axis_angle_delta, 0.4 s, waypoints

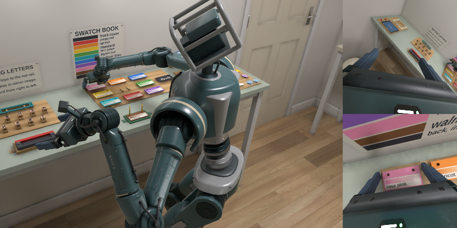R 716 -329 27, 51 -34 -79, -55 -84 2, 110. L 367 429 315, 88 0 -48, 9 -98 17, 110. Base. Camera -223 1080 934, 27 -79 -54, -93 -37 7

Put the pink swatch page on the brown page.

right position: 0.0 0.0 0.0; rotation: 1.00 -0.01 0.06 0.3; gripper: 8.6
left position: 0.0 0.0 0.0
base: 0.0 0.0 0.0
